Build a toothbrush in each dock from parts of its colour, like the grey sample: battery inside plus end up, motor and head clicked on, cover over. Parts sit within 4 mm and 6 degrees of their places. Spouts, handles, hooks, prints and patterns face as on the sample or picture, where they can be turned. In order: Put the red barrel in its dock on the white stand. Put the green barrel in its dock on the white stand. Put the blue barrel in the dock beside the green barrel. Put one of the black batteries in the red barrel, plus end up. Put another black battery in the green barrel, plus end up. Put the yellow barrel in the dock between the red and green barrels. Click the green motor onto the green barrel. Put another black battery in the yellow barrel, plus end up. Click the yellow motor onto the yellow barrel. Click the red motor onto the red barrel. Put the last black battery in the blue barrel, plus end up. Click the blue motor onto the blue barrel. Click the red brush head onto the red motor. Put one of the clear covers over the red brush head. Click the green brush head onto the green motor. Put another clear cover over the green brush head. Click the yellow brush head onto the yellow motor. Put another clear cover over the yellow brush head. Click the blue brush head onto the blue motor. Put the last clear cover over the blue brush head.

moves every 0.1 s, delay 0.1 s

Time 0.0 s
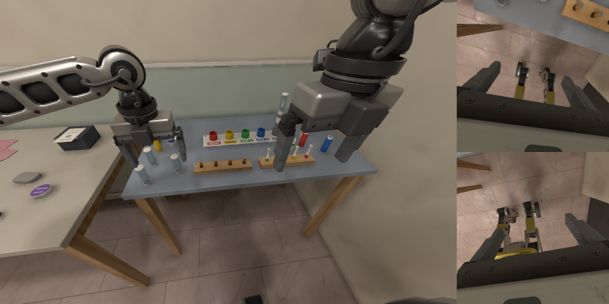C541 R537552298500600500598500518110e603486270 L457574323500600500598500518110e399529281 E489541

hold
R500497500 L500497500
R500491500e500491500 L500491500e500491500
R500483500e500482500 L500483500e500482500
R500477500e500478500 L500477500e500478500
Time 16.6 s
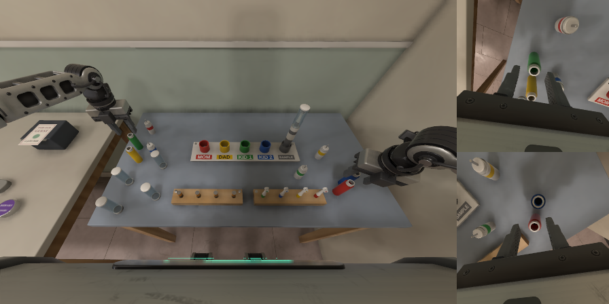C555 R600613302509598520590500455046e630533234 L403614353500600500599500514046e390543284 E500554

hold
hold
R500510498
R499520496499499499500
R499523497
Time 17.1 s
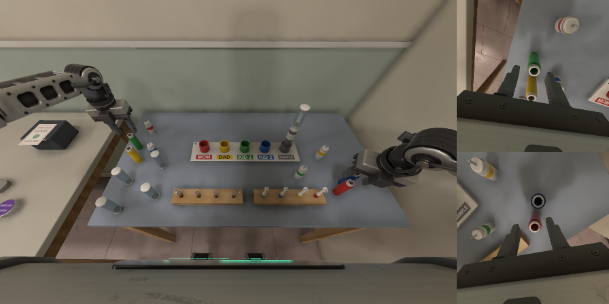C555 R600616301510598520590500455046e630533236 L403614353500600500599500514046e390543284 E500554

R499521499500500500500
R500515500
R500509500
R500505500
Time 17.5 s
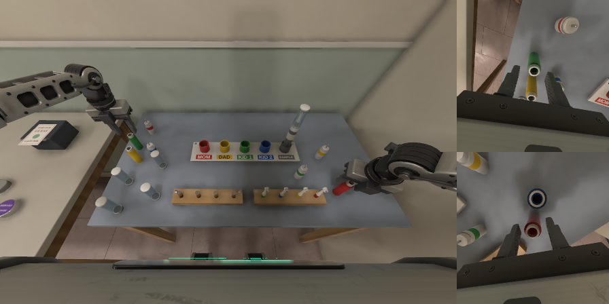C555 R599624301510598519590500456046e630535239 L403614353500600500599500514046e390543284 E500554

hold
hold
R500499500500500500475
hold
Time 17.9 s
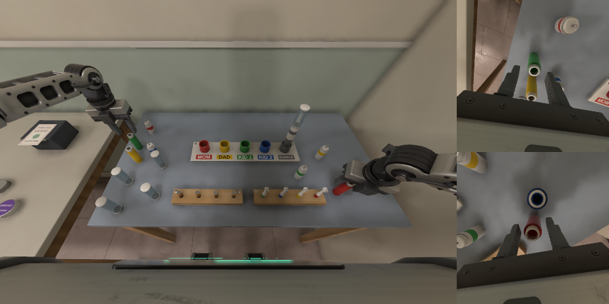C555 R599625301510598519590499456046e630535240 L403614353500600500599500514046e390543284 E500554

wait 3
R500500500500500500492
hold
hold
R499488500
R494477502500499500500
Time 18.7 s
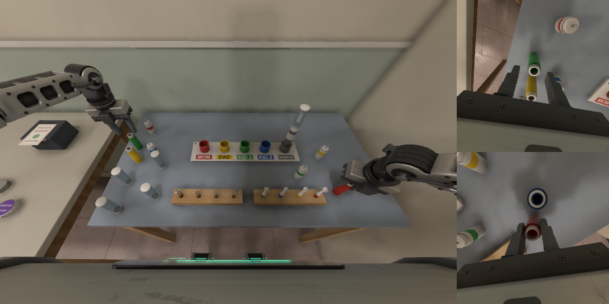C555 R599624301510598519590499456027e630534239 L403614353500600500599500514046e390543284 E500554

R479475507500498500500
R463477512500496500500
R454483512500495500500
R451489509500495500500e492503542
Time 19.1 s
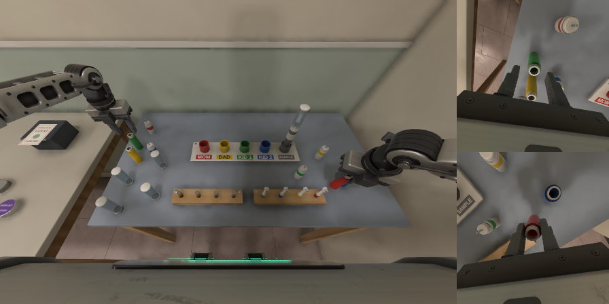C555 R588614305509598520592500460027e629535247 L403614353500600500599500514046e390543284 E500554

R450493504500495500500e488502545
R449496503500495500500e484504547
R450497507500495500500e478506549 Le500497501
R451497513500495501500e472505549
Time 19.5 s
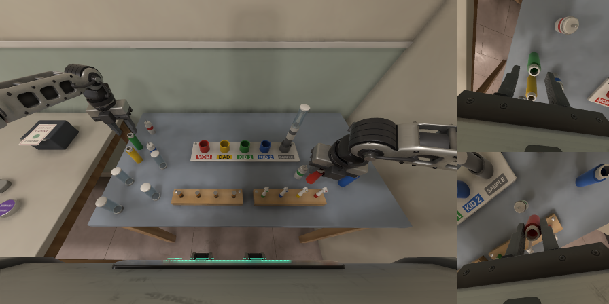C555 R565611307508598520594499467027e622537269 L403614353500600500599500514046e390542284 E500554

R452498518500495501500
R453498521500495500500
R454497522500495500500
R454497522500495500500
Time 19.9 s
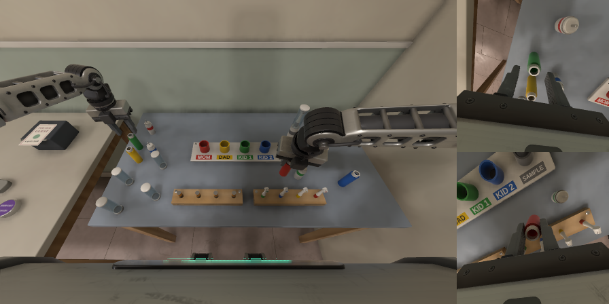C555 R544610316506598521597499474027e606540288 L403614353500600500599500514046e390542284 E500554

R454497522500495500500
R453497523500495501500
R454497523500495501500
R454497522501495500500
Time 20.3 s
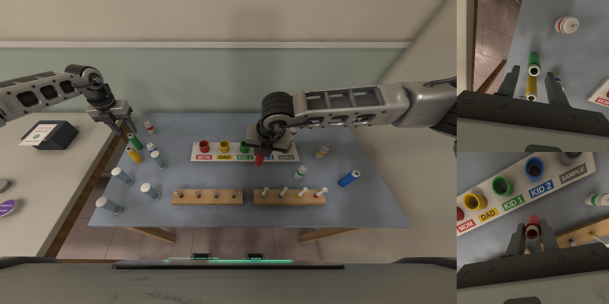C555 R523609326504598521598500481027e588541301 L403614353500600500599500514046e390542284 E500554

R454496522501495500500
R454496523500495501500
R454497523500495501500
R454498523501495500500
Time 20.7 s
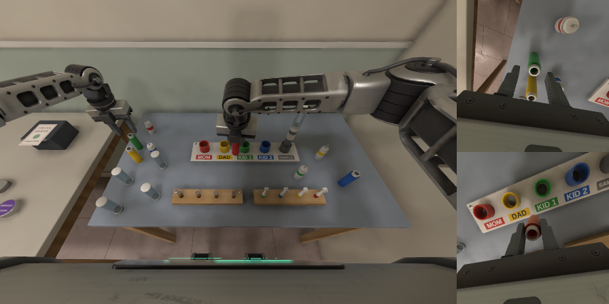C555 R503608336503598521599500489027e567541307 L403614353500600500599500514046e390542284 E500554

R454498522501495500500
R455499522501495501500
R461501519501496501500
R469503515501497500500
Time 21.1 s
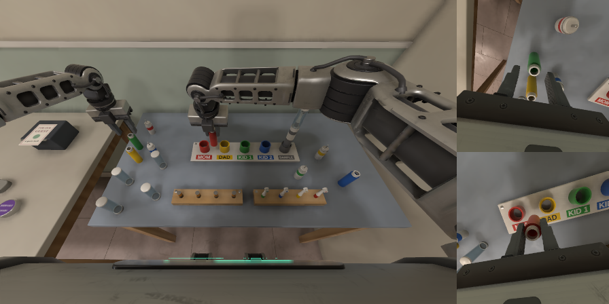C555 R483607346501598521600500496027e546542307 L403614353500600500599500514046e390542284 E500554

R482507510501498500500
R493509505500498500500
R499507502
hold
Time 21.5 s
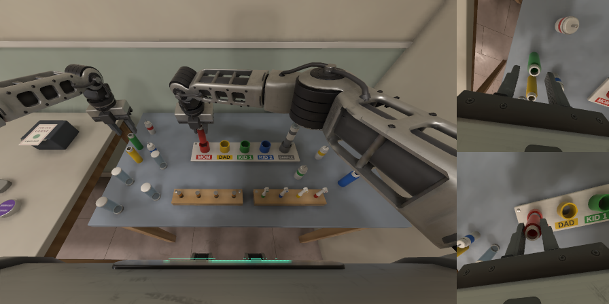C555 R476610349501598521600499499027e539544306 L403614353500600500599500514046e390542284 E500554

hold
hold
hold
R501505500501500501500 L501509500501499500500
R502512499 L503518500
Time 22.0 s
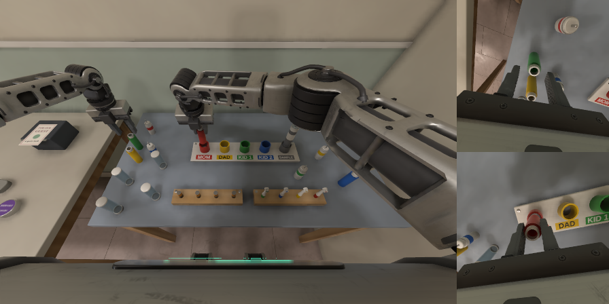C555 R476611349500598522600500499027e539544306 L403615353500600500599500514046e390543284 E500554

R501521499 L502522500
R500527499 L500520500
R500522500 L500515500
R500513500 L501510500
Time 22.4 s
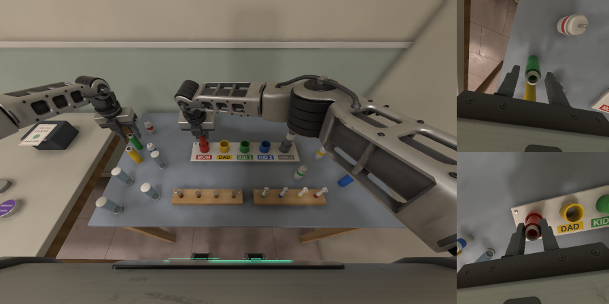C555 R476620349500598522600500499027e538549304 L404624353500600500599500514046e392547285 E500554

R500506500 L500504500
hold
R500500500 L500500500
R500500500500501500521 L500500500500500500475
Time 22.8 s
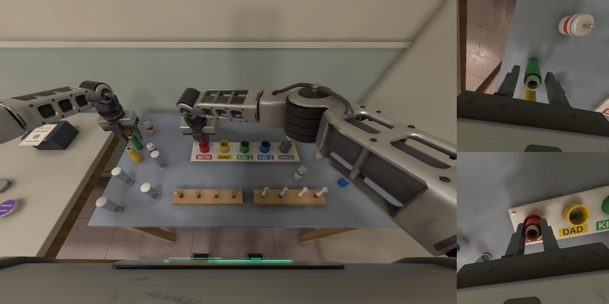C555 R476622349500598522600500500027e538550304 L404625353500600501599500514046e392547285 E500554

hold
R500500500500500500500
hold
hold
L500500500500500500492
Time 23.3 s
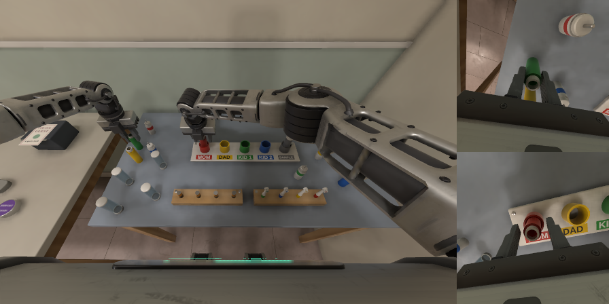C555 R476622349500598522600500499048e538550304 L404625353500600501599500514027e392547285 E500554

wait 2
R500491495 L502489500
R501483489 L506479501
R504485481499500500500 L519479504500501500500
R508492474498500500500 L533486506
